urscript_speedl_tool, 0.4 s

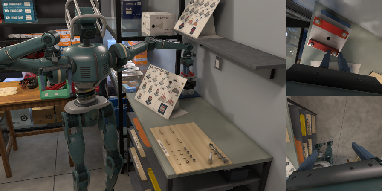R -388 424 1103, 0 100 0, -82 0 -58, 110. L 346 643 1952, 0 100 -1, 45 -1 -89, 24. Base. Camera 842, 0 40 92, 100 -1 0

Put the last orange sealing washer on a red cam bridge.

speedl(in_tool([0.000, 0.000, 0.000, 0.00, 0.00, 0.00]), a=5) # right
rq_move(0) # right
speedl(in_tool([-0.009, 0.010, -0.039, 0.00, 0.00, 0.00]), a=5) # left
rq_move(200) # left
set_base([0.000, 0.000, 0.000])
